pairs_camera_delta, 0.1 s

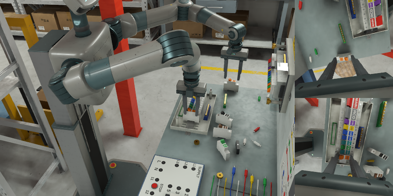R 211 68 1370, 9 79 61, 94 14 -31, 44. L 457 -115 1534, 9 79 60, -91 -18 37, 58. Base. Camera 977, -9 -79 -61

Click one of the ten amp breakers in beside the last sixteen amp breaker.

R: position x=+1 y=+11 z=+9 rotation rx=+0.3 ry=+0.2 rz=-0.5 grip=-13 | L: position x=+0 y=+0 z=+0 | base forward=+0 left=+0 turn_left=+0.0
